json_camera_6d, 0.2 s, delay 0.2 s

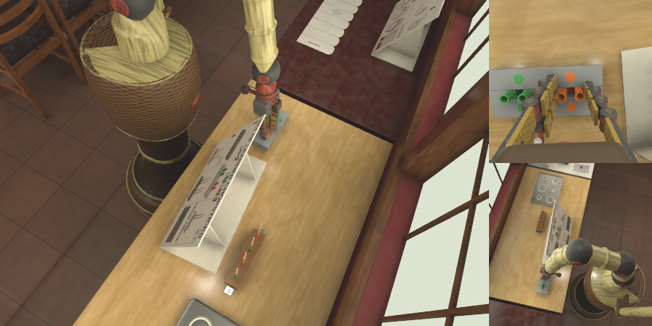R 81 -118 1167, 7 54 84, -49 75 -44, 40. Base. Camera 1021, 7 -47 -88
{"arm": {"position": [0.081, -0.118, 1.167], "rotation": [0.866, 0.385, -0.318, -0.494, 0.751, -0.437], "gripper": 0.040}, "base": [0.000, 0.000, 0.000]}

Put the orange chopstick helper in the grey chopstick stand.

{"arm": {"position": [0.080, -0.118, 1.168], "rotation": [0.866, 0.386, -0.316, -0.494, 0.751, -0.437], "gripper": 0.051}, "base": [0.000, 0.000, 0.000]}
